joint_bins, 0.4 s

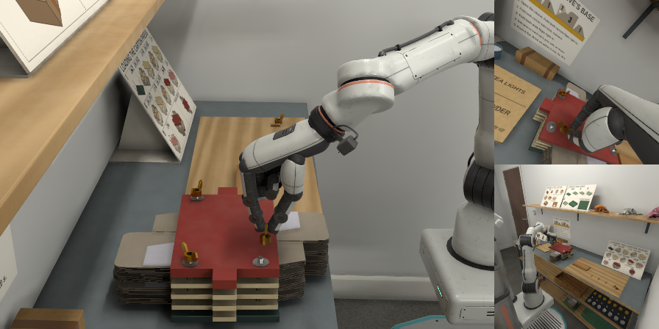R joints -43 10 86 -57 74 44, 586 342 170, 6 -1 -100, 98 -18 6, 0, tips 22 55 177, 23 76 178, 9 63 91, -15 60 81, -31 59 74. Torso joints 273. Base. Camera 622 1372 759, 0 -91 -42, -100 0 1

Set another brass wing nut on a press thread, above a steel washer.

127 130 128 127 127 131 0 128 128 128 128 128 128 128 128 128 128 128 128 128 128 128 128 128 128 128
